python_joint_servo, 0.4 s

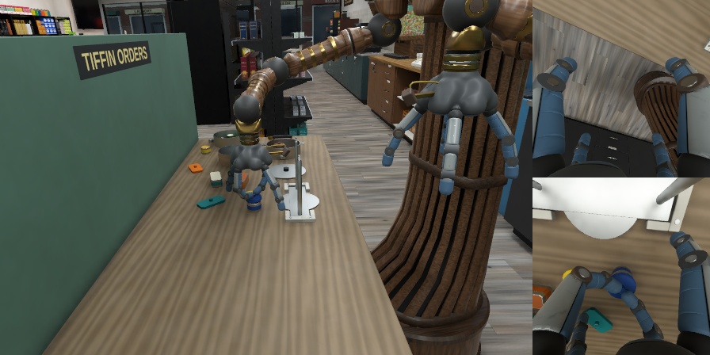R joints 13 73 -94 81 74 -83 35, 688 76 48, 0 0 -100, 82 58 0, 7, tips 0 -12 162, 116 0 177, 0 14 162, -116 0 177. L joints 106 79 -78 133 90 -106 169, 377 539 278, 0 0 -100, 79 -61 0, 195, tips 0 110 179, 110 0 179, 0 -110 179, -110 0 179. Torso joints 347. Base. Camera 863 1109 537, -19 -91 -38, -97 23 -5
right.servo_j([0.222, 1.279, -1.647, 1.411, 1.293, -1.453, 0.603])
right.gripper.move(0.007)
right.move_thumb(0.000, -0.012, 0.162)
right.move_index(0.116, 0.000, 0.177)
right.move_middle(0.000, 0.014, 0.162)
right.move_ring(-0.116, 0.000, 0.177)
left.servo_j([1.844, 1.376, -1.360, 2.328, 1.570, -1.855, 2.952])
left.gripper.move(0.195)
left.move_thumb(0.000, 0.110, 0.179)
left.move_index(0.110, 0.000, 0.179)
left.move_middle(0.000, -0.110, 0.179)
left.move_ring(-0.110, 0.000, 0.179)
torso.move(0.347)
base.move(0.000, 0.000, 0.000)

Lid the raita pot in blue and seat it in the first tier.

right.servo_j([0.219, 1.263, -1.653, 1.396, 1.279, -1.440, 0.596])
right.gripper.move(0.000)
right.move_thumb(0.000, -0.006, 0.157)
right.move_middle(0.000, 0.004, 0.155)
